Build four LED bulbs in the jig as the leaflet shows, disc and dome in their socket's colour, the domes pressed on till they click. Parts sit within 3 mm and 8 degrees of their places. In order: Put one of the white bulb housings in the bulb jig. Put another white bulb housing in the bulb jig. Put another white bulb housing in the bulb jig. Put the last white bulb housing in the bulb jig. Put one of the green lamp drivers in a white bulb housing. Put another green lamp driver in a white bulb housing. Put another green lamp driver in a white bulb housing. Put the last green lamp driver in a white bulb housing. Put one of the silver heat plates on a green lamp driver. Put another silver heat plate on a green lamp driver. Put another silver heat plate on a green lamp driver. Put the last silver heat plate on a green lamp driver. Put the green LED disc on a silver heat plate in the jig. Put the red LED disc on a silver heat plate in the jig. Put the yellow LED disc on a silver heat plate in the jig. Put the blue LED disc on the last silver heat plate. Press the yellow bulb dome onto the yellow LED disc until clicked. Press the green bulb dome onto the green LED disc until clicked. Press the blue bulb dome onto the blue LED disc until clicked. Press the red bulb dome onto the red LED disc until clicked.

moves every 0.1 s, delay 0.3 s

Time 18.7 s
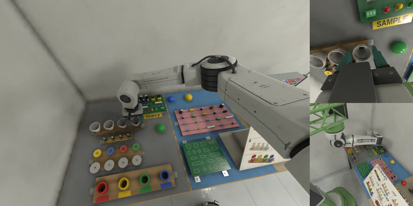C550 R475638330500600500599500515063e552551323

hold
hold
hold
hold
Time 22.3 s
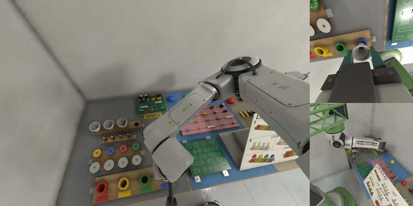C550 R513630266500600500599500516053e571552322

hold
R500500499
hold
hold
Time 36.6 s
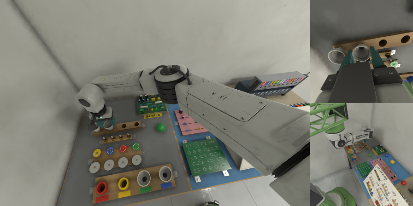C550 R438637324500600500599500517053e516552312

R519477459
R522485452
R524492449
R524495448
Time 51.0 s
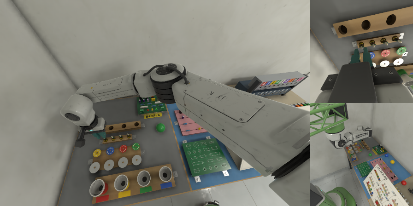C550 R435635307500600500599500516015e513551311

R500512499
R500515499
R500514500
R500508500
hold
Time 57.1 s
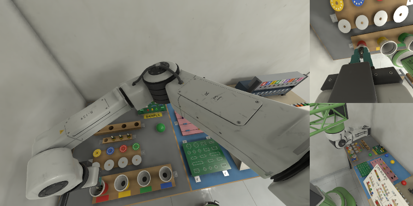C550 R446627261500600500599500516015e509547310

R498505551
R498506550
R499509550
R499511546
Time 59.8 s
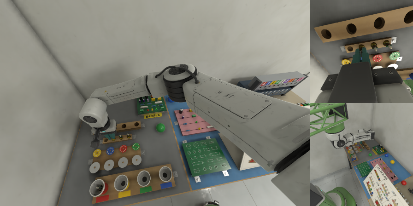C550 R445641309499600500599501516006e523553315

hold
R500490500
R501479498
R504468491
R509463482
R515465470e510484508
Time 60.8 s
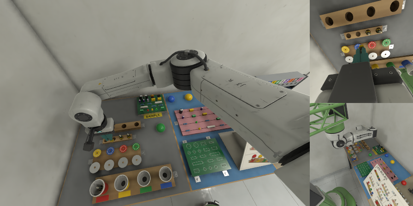C550 R450624299499600500599501516005e527545319

R525493450
R524496450
R523498451
R518502461e490508495
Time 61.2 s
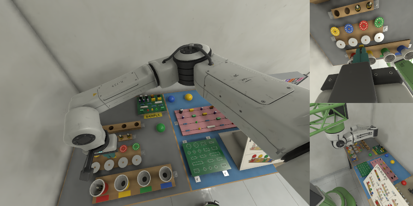C550 R459619279500600500599500516005e529541321

R513506474e492509495
R507505487e496507497
hold
R500500499
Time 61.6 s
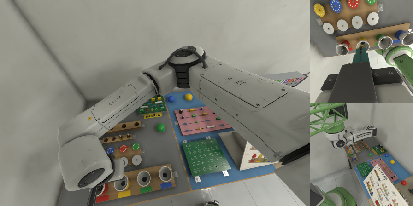C550 R468619261500600500599500516005e525542319

hold
hold
R500499500
hold
hold
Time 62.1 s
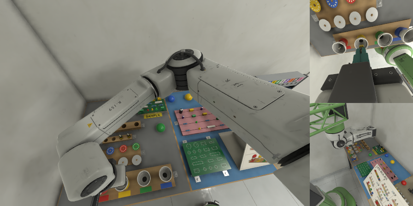C550 R469619258500600499599500516005e524544318

R500508500
R500517500
R500524500
R500526500
R500524499
R500519500
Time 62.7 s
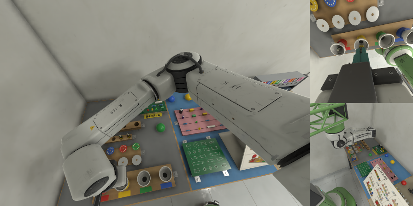C550 R469624258500600499599500516005e524546318

R500511500
hold
hold
R500500500501500500510
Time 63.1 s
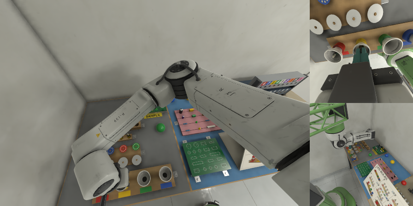C550 R469633258500600499599500516005e524551316

hold
hold
hold
hold
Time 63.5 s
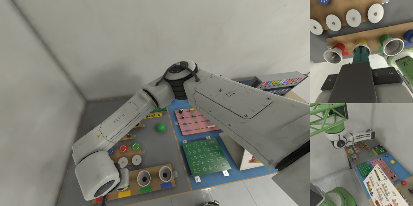C550 R469634258500600500599500516005e523552316

hold
hold
hold
R501491500
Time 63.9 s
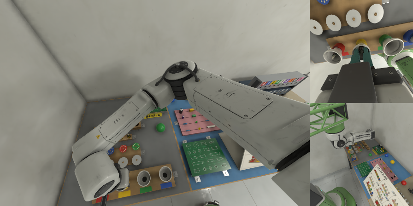C550 R469634258500600500599500516015e523552316

R500482502
R496481515
R492486529
R489492541e519492509
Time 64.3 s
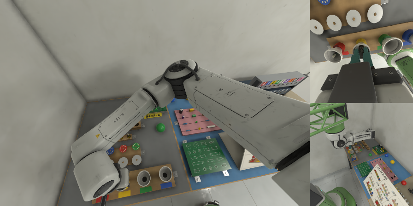C550 R469631259500600500599500516015e523551316

R488497546
R488501549
R487503549
R487505549
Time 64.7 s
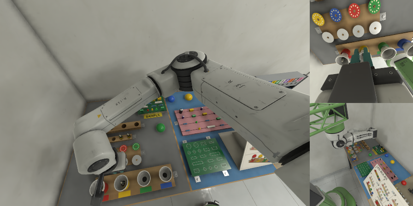C550 R465627272500600500599500516015e528546319

R487506549
R488508548
R489511544
R491513533
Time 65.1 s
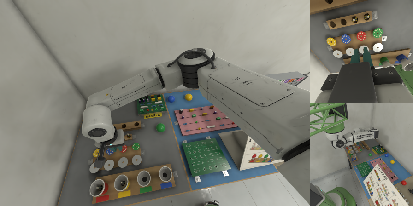C550 R460628293500600500599500516015e533545321

R494513520
R498509509
R500503503
hold
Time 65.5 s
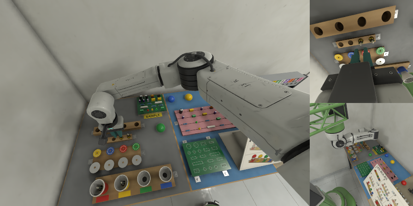C550 R456633309500600500599500516015e533547321

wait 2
R500505500
R500511500
R500515500
R500514500
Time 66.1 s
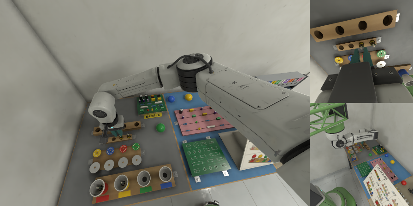C550 R455635311500600500599500516015e533548320

hold
R500502500
hold
R500500500500500500492
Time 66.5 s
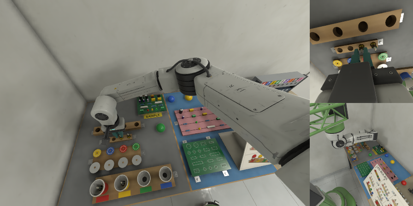C550 R455640311500600500599500516015e532551319

hold
hold
hold
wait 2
R500500499500500500497
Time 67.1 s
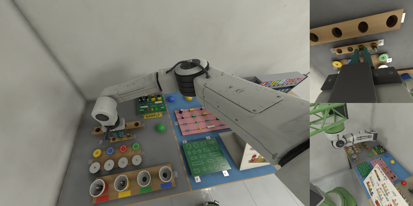C550 R455641311500600500599500516015e532552319

hold
hold
R500500500500500500508
hold
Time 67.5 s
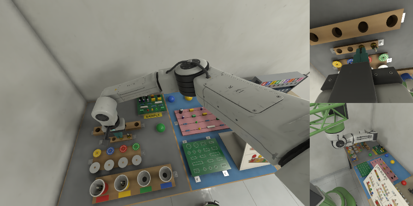C550 R455641311500600500599500516005e532552319

hold
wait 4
R501490500
R501479499
R505469494e511485507
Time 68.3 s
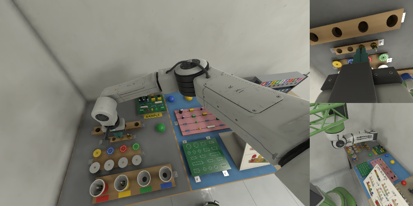C550 R455641311500600500599500516005e532552319

R510465486
R517467477
R523473468
R528481462
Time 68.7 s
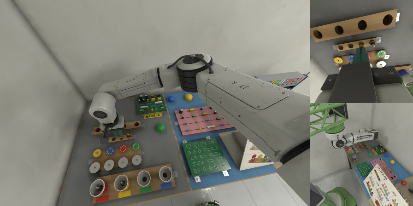C550 R456634310500600500599500516005e534548321

R529485460
R530489459
R530492460e510499502
R530495459
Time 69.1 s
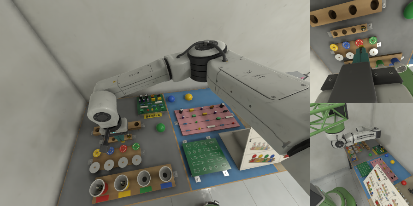C550 R465621297500600501599500516005e540540324

R530496459
R530498459
R528500461
R522503469
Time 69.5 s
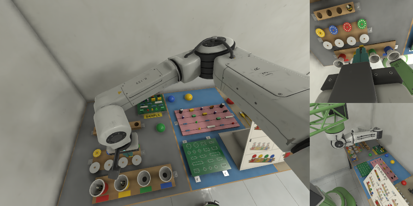C550 R478618280500600500599500516005e544539325

R515506480
R507505490
hold
hold
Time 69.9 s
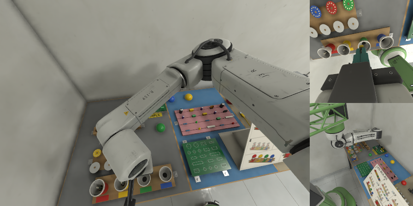C550 R489618264500600500599500516005e543540324

hold
hold
R500507500
R500516500e503513499
R500524500
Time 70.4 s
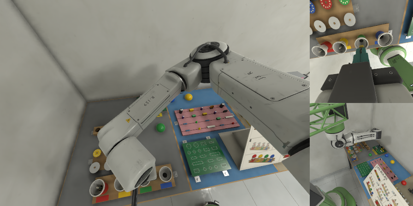C550 R491619262500600500599500516005e542542324

R500526500
R500524499
R500520500
R500511500
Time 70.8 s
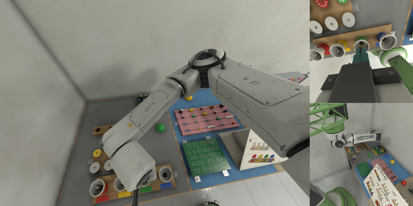C550 R491627262500600500599500516005e542546323

hold
hold
R500500500500501500510
hold
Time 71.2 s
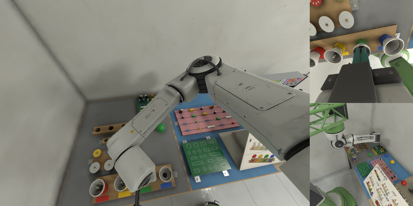C550 R491634262500600500599500516005e542551322

hold
hold
hold
hold
hold
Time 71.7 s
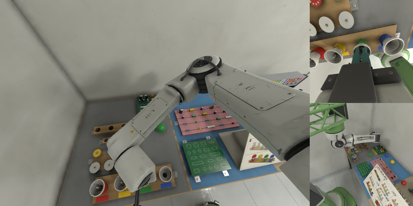C550 R491634262500600500599500515013e542551322

hold
hold
hold
R500491500
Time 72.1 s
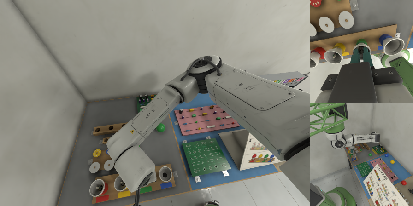C550 R491634262500600500599500515015e542551322

R499482502
R493481514
R486485528
R480491540e513487505
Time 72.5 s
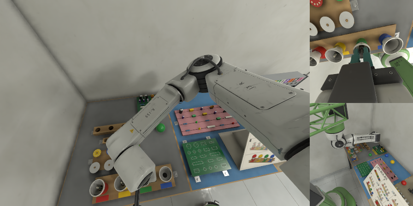C550 R491631262500600500599500516015e542550322

R478497545
R477502547
R476503547500499501500
R476504547
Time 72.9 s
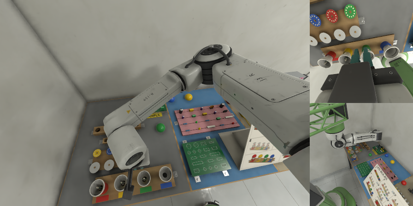C550 R484626275500600500599500515015e545543324

R477506547
R477509545
R479512543
R484514532
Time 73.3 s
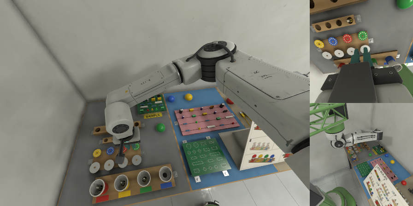C550 R474628295500600500599500516015e547541325

R490513520
R495509509
hold
R500500500
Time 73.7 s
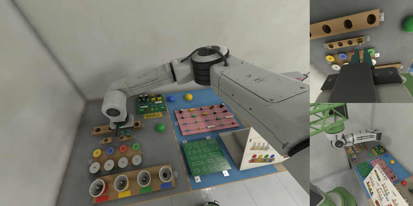C550 R467633311500600499599500516015e543544324

hold
hold
hold
R500505500
R500511500e499512497
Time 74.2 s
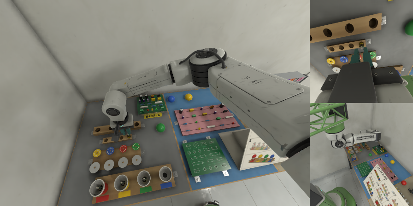C550 R466635312500600500599500516015e542546323

R500515500e499513497
R500514500
R500508500
hold
hold
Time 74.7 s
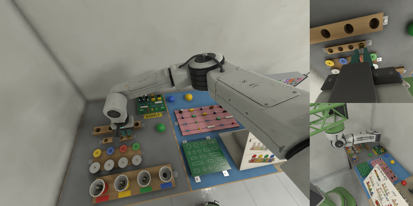C550 R466639312500600500599500516015e542549322

R501500500500500500492
hold
hold
hold
hold
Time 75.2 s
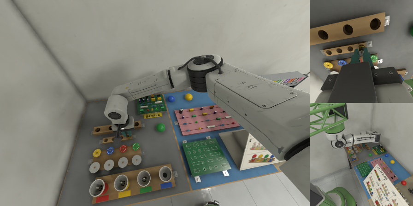C550 R466641312500600500599500516015e542550322

R500499500500500500497
hold
hold
R500500499500500500508
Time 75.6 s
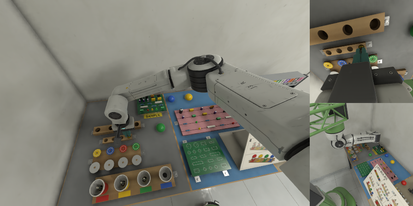C550 R466641312500600500599500516006e542550322

hold
hold
hold
hold
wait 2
